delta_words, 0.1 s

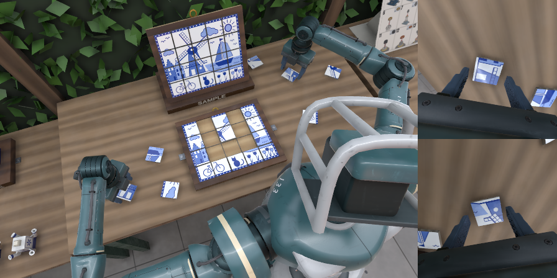R 300 835 705, -1 100 0, 75 0 -66, 69. L -314 826 224, 0 100 0, 30 0 95, 69. Base. Camera 864, -4 90 44, 100 4 0

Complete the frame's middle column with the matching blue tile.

R down 10 tipaway 0 L right 0 B500500500
